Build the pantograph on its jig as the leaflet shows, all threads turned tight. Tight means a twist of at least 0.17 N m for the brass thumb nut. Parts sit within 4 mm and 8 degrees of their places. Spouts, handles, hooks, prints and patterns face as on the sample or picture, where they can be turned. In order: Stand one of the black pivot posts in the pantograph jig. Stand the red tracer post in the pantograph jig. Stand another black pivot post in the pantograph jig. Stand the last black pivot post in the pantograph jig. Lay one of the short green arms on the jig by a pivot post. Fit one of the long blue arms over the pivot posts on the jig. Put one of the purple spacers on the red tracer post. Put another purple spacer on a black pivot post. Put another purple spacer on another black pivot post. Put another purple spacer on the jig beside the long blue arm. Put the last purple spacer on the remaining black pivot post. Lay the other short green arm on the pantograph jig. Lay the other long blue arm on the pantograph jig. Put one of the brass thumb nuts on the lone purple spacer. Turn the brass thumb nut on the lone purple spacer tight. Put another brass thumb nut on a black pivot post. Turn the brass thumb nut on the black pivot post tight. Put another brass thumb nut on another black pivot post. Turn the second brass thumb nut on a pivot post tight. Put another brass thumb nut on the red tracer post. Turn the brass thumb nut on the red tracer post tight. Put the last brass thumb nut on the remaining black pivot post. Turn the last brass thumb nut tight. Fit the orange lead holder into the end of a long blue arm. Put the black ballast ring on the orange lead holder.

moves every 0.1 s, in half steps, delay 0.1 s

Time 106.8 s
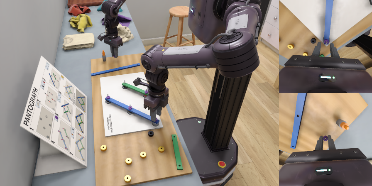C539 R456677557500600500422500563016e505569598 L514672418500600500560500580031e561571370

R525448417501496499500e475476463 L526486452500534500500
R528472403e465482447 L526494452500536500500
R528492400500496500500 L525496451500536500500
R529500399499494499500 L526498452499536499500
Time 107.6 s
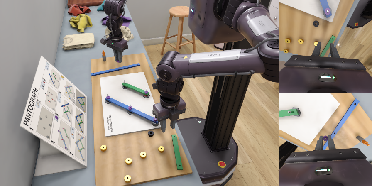C539 R467665517500600501418500558016e494565578 L524668397500600500592500539031e586571366

R531502400500496500500 L525506454500536500500
R528506406500496500500 L525514456500536500500
R526512415497496500500 L523520461500532500500
R518520444 L516526473499520501500
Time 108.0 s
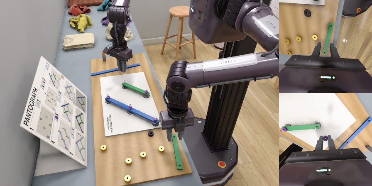C539 R473666495500600501417500555016e489567560 L530670386500600501599500513031e595572367

R509526475500498500500 L509530486
R501516493 L506518497
L501504501
R503498503
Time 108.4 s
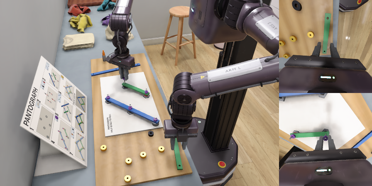C539 R475671486500600500416500554016e489570552 L532676382500600500600500504031e597573367

hold
hold
hold
R501500504
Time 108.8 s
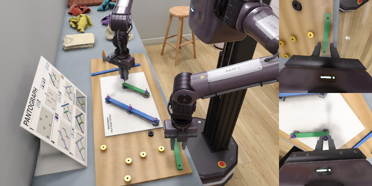C539 R476671486500600500416500554016e489570552 L532676382500600500600500504031e597573367

L501496504
hold
hold
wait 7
R501502501
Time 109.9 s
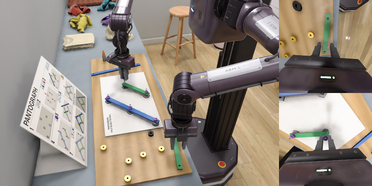C539 R476671486500600500416500554016e489570552 L532676382500600500600500504031e597573367

R501506501
R501508501
R501508501501500504500
R501506501507500513500e499494476
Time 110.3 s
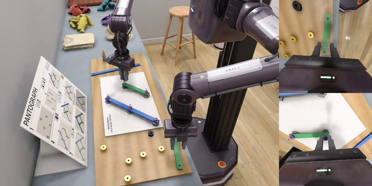C539 R475672486500600500416500554016e489571552 L532676382500600500600500504031e597573367

R504506501511500517500
R504506501508500514500
R501508501
R500508503496500496500
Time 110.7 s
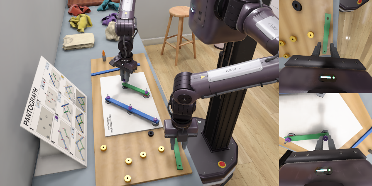C539 R476674486490599506416488554016e489570547 L532676382500600500600500504031e597573367

R499508504492500486500
R499506504487500481500
R500506503
R503508503497500497500
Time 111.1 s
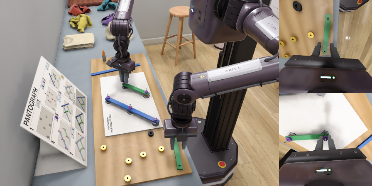C539 R475676486499600500416499554016e489572550 L532676382500600500600500504031e597573367

R504510501
R503510500
R501506501
hold
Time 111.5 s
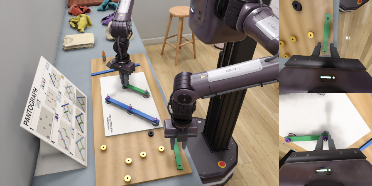C539 R476678486500600500416500554016e489574550 L532676382500600500600500504031e597573367

hold
hold
L503510503
L503522503
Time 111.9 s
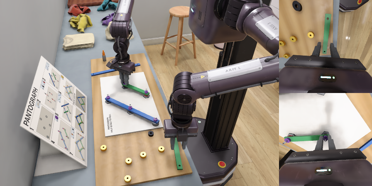C539 R475678486500600500416500554016e489574551 L532676382499600500600501504031e597573367

L503532503
L501536504
L503532503
L500522503
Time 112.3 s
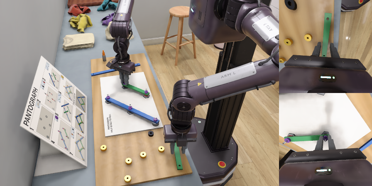C539 R475678486500600500416500554016e489574551 L532684382500600500600500504031e593573366

L501510501
hold
hold
R501500501500500500515 L500498503500500500469
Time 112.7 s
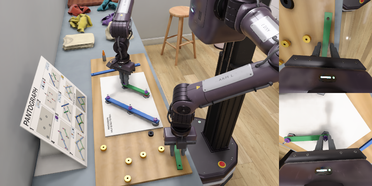C539 R475678486500600500416500554016e489574551 L532686382500600500600500504031e592574366

hold
hold
hold
hold
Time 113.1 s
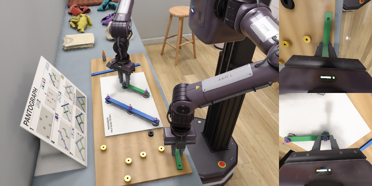C539 R475678486500600500416500554031e489574550 L532686382500600500600500504018e591574366

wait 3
R501480504 L501480501
R499460507500502500500 L501458504
R488444520500506500500 L497436514499502499500
R480438537500512500500e501464533 L488422525499504499500e500496500
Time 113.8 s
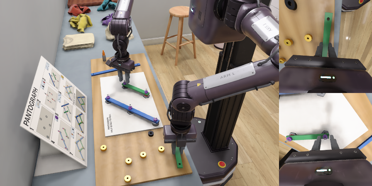C539 R475674486500600500416500555031e489572552 L532682382500600500600500504017e594573367

R467450552500522500500e504468538 L475428546500510500500
R455470563500530500500 L464444566500518500500
R451486570500532500500 L455468580499522499500
R451496570499532499500 L451486587500522500500
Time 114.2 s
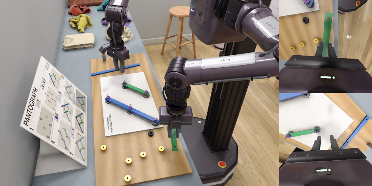C539 R468664497499600500426500567031e490566561 L527667392499600500600501496017e591572366

R451500570500534500500 L452496589501524499500
R451500570500534500500 L452498589500524500500
R454506570500532500500e507504527 L454500587501522501500
R455516569500532500500e505506520 L451498587501522501500
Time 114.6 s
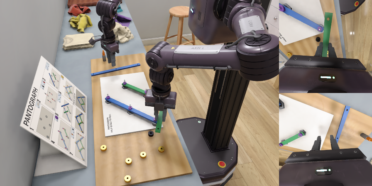C539 R456664512500600500445500584031e491567571 L515666411500600499598499478017e569571368

R461532558501528501500 L451498587500522500500
R470548546501520501500 L452498589500522500500e402494548
R481546527500510500500 L452498589501522501500
R496536510 L452500586501522501500
